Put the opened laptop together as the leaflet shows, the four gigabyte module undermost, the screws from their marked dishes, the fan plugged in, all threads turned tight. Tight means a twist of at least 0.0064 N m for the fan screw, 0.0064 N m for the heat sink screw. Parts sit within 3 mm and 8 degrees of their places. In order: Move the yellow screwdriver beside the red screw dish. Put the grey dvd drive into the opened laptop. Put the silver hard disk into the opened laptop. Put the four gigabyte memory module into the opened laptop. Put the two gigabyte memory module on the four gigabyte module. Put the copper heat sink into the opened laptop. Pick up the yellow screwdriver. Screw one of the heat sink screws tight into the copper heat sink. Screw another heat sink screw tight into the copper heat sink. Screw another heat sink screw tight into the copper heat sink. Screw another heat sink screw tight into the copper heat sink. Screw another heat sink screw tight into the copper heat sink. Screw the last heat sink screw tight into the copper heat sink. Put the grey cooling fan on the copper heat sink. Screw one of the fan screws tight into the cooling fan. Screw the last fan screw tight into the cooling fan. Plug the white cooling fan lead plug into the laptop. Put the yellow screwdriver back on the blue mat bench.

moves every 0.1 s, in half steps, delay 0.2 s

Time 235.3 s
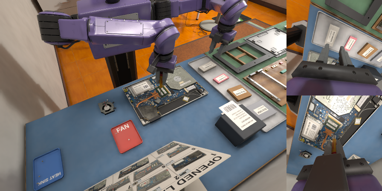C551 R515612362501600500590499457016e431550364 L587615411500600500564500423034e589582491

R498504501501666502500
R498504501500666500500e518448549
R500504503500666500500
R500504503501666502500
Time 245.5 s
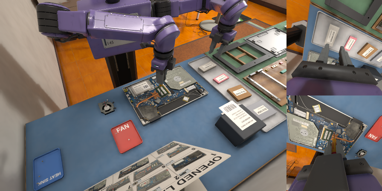C551 R515610363500600500460500408016e431547366 L587615411500600500564500423034e589582491

R500500497500330500500
R500500497500330500500e505572478
R502500499500332500500
R502500499500332500500e509574485
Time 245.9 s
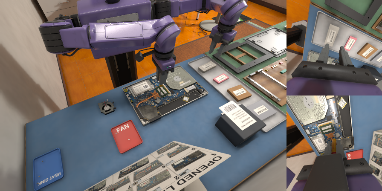C551 R515610362500600501547501412016e431557361 L587615411500600500564500423034e589582491

R502500499500332500500
R503500500500330500500e513568494
R501500502500330500500
R501500502500330500500e516566500
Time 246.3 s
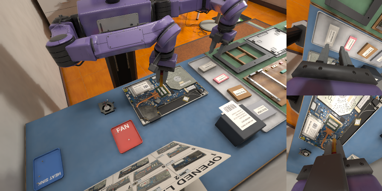C551 R515610362500600500598501481016e433567359 L587615411500600500564500423034e589582491

R501500502500330500500
R501500502502330499500e512550503
R501502502500332500500e507528502
R501504502500332500500e504516502
